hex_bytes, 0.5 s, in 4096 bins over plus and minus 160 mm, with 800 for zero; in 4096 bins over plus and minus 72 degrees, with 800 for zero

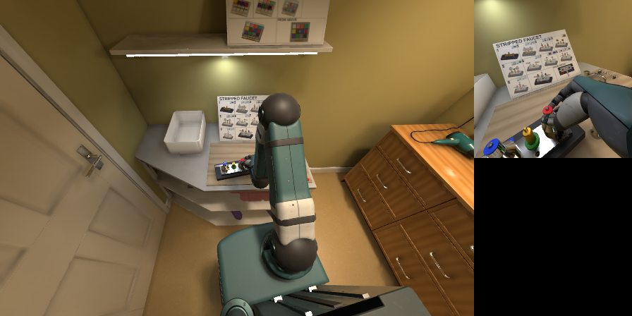R 36 713 547, -62 61 48, 61 0 79, 7, tips 16 31 125, 16 61 125, 7 44 64. Base. Head -12 52. Camera 821, 0 78 62, 100 0 0

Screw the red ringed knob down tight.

800800800800802803E027E470F8367E38E1837800800800800800800800800
